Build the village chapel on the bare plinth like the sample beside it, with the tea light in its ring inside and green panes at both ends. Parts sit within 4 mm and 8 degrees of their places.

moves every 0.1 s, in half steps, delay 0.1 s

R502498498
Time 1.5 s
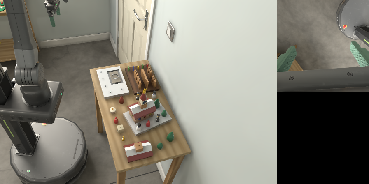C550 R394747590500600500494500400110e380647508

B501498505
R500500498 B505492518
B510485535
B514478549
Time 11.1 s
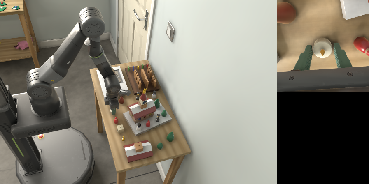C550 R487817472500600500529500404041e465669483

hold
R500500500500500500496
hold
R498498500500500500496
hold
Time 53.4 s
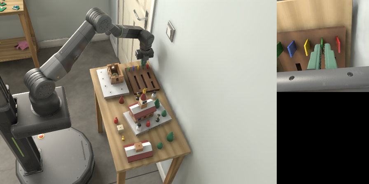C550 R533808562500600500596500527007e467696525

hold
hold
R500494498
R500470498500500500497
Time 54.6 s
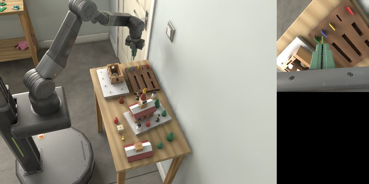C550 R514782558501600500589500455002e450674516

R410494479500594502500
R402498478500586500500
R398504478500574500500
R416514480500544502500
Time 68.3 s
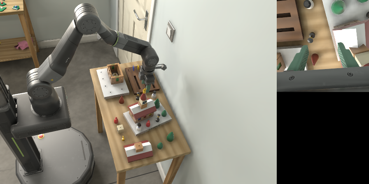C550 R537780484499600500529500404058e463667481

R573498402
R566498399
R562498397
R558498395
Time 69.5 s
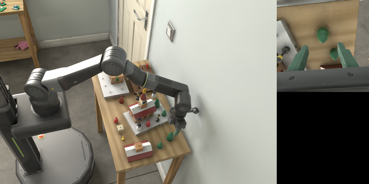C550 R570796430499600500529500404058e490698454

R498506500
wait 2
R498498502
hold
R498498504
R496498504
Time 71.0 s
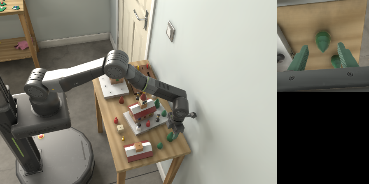C550 R570806430500600500529500404058e492702454

R498560502
R498538502500500500476
R498518500
R498502500
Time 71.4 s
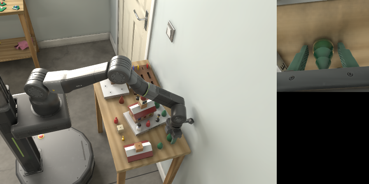C550 R570819430499600500529500404058e496710454

R498496500500500498500
hold
hold
R496494502
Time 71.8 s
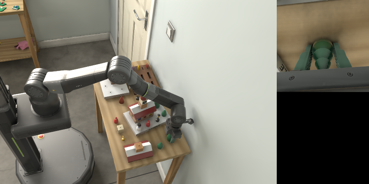C550 R571818430500600500529500404041e496709454

R496470502500500500491
R496440506
R492412525
R483400545
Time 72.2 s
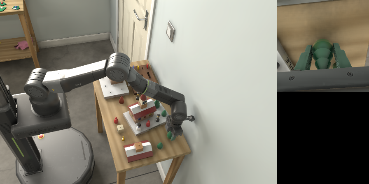C550 R570807432500600500529500404041e493702455

R477404568
R470418585
R467428595
R466434599
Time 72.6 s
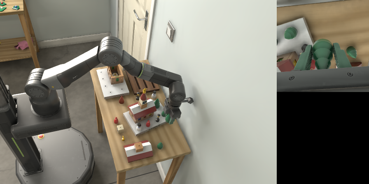C550 R565790447500600500529500404041e486690462

R458444602
R450452602
R439462599
R429476596
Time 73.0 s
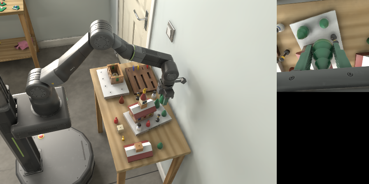C550 R555779469500600500529500404041e475677473

R419492591
R412504585500498500500
R406516576
R403526568
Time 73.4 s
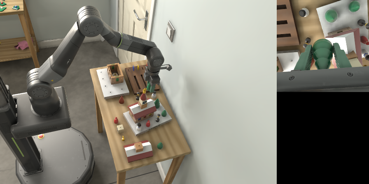C550 R537778488501600499530499405041e463667482

R400532562
R400536562
R402542560
R408552555
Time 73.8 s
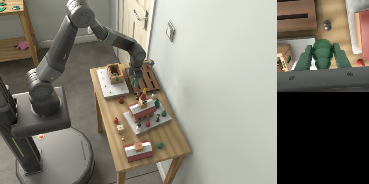C550 R513788504501600499530499405041e451661491

R423568546
R441580535
R465574519
R485558507
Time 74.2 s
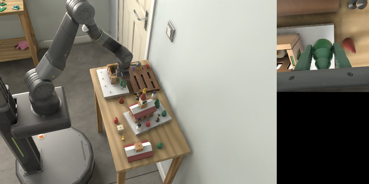C550 R500804512500600499530499405041e453666501

R496532500
hold
hold
hold
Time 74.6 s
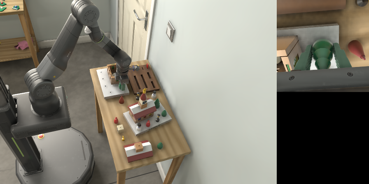C550 R500808512500600500530500405041e455669502

hold
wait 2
R500498496
hold
hold
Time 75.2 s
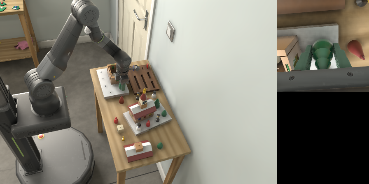C550 R500808512500600500530500405041e455669502

hold
R498504498
R498508498
R498510498
R498508498
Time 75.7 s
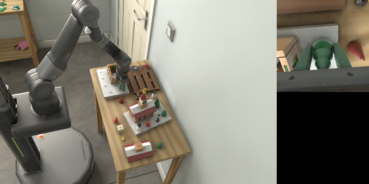C550 R500809512500600500530500405041e456669502

R500506500
R500508500
R498510498
R498512498
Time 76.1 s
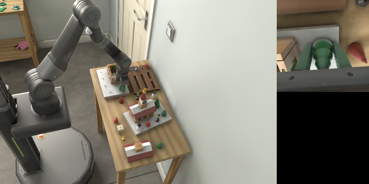C550 R500811512500600500530500405041e457671504

hold
hold
hold
R498500498502500500512
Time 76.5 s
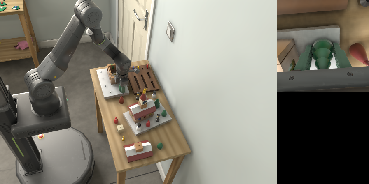C550 R500813512500600500530500405041e458672504

hold
R500498500500500500500
hold
R498494498
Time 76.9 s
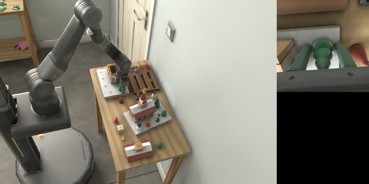C550 R500813512500600500530500405053e458672504

R498472498
R498442498
R500412496
R499394490500500500517
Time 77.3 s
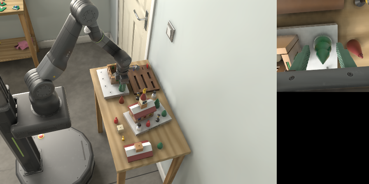C550 R500801512500600500530500405053e451665499

R502390470500498500500
R502396448500496500500
R504408427500494500500
R505420413500492500500
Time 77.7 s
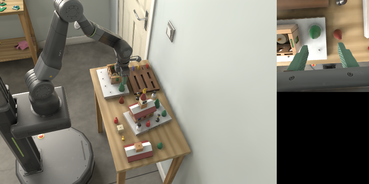C550 R500779501501600501533500405070e438653485

R509430403498492502500
R514438397498492502500
R524450394500492500500
R534464393500492500500
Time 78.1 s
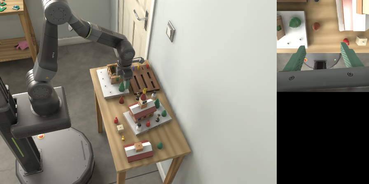C550 R504765479500600501539501408070e431649474

R548480396498490500500
R562496399498490500500
R573512406498490500500
R578526414498490498500
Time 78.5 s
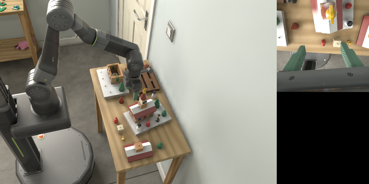C550 R515763459499600501544501410070e437651468

R582536421498492498500
R584542425500492500500
R583552431500492500500
R577560436498494498500
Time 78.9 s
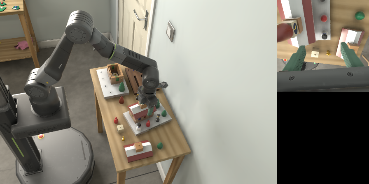C550 R536773440499600501551501414070e461664460

R562574447498494498500
R545584462500496498500
R525578480
R510558493
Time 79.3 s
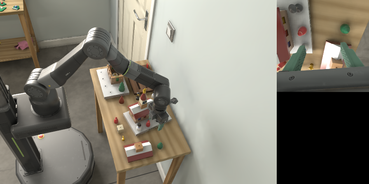C550 R546788431499600501554501416070e473674456

R500530500
R498508502
hold
hold
hold
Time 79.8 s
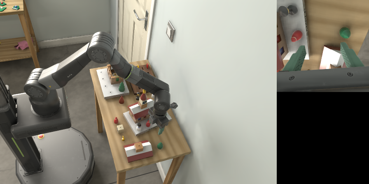C550 R547794431500600500553500415070e477679455

hold
R496498504
hold
hold
hold
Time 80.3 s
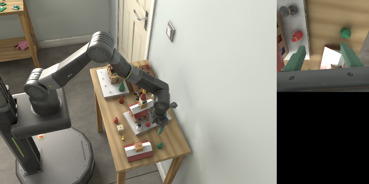C550 R547794431500600500553500415070e477679455

R507510485500500500479
R517522467
R526532452
R530534446
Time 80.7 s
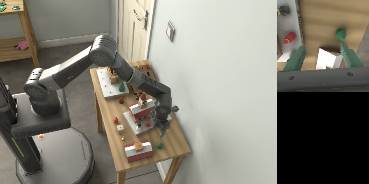C550 R550798425499600501553501416066e481684451

R526532452
R519522464
R511510481
hold
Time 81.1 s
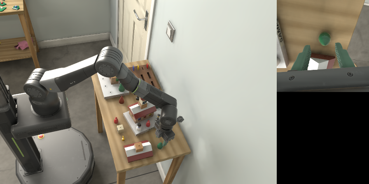C550 R555804417499600501553501415049e485691447

hold
hold
R498520500
R498544500
R498556500
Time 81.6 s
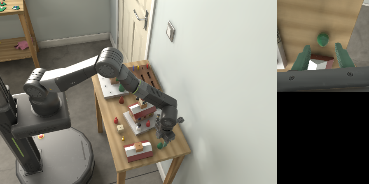C550 R555807417500600500553501415049e487694446

R498550502
R498540502
R498526502500500498476
R498512500
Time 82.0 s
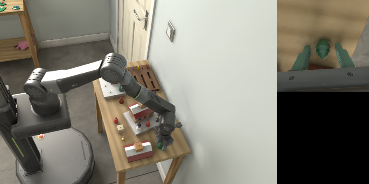C550 R555817417499600500553501415049e490699446

hold
hold
hold
hold
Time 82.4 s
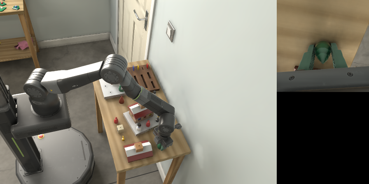C550 R555818416500600500553500415031e490700445

R498492502500500500492
R498470502
R496442502
R490414505
R479400510
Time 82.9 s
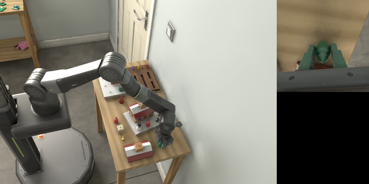C550 R555810417500600500553500415031e486693446

R450414524
R421442540
R404472552500502502500
R396494554
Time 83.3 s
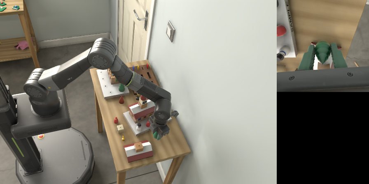C550 R542794423501600500553500415031e473676451

R392506557500502500500
R392508559500502500500
R397510564500502502500
R403510572500502502500
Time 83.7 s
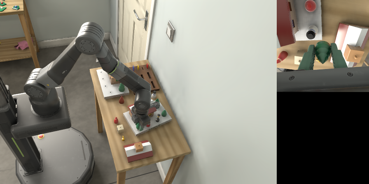C550 R519796435500600500552500414031e462665458

R412510581500502500500
R419508589500502500500
R429508596500502500500
R438510603502502500500
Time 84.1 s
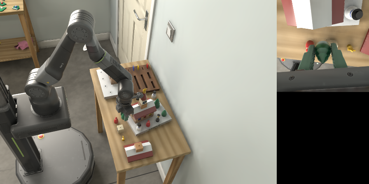C550 R502798451500600500550500414031e456660466

R448510608502502500500
R459510612500502502500
R465510613500502502500
R467510615502502500500
